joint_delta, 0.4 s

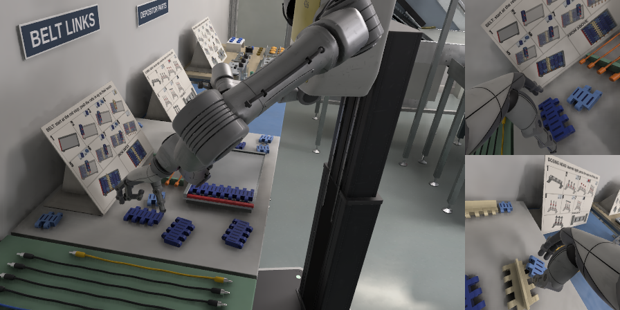R joints -21 23 -6 122 -6 -81 82, 375 -439 71, 12 20 -97, 40 -91 -14, 43, tips 14 22 134, 25 80 135, 7 80 135, -11 44 71. L joints 59 44 -111 104 -1 -49 107, 551 110 56, 3 -2 -100, -94 33 -3, 104, tips 9 11 133, 25 -111 135, 7 -113 135, -11 -43 71. Torso joints 941. Base. Camera 429 1035 729, -12 -87 -48, -99 10 6

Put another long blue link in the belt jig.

R478523522497561561476518t499491500i500509500m500509500r500500500 L500500500500501500500500t500500500i500498500m500500500r500500500 B500500500
